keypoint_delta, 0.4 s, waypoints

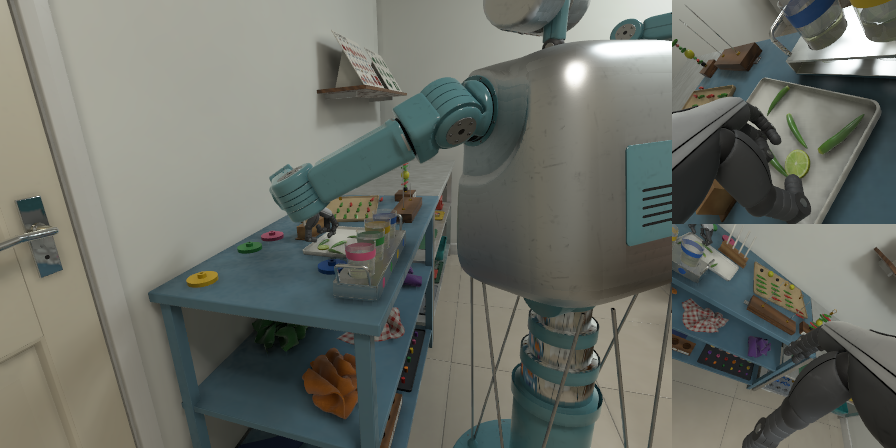R 668 47 1069, 0 100 0, -76 0 65, 96, tips 15 -12 123, 21 106 124, 4 106 125. L -66 349 1022, -3 100 -3, -72 -4 -69, 27, tips 16 -18 107, 16 -76 108, 6 -43 74. Base. Camera 378, -2 28 96, 100 7 0

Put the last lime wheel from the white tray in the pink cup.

R500500500t500500500 L503501504504500505498499498t500498500i500502500m500500499 B500500500
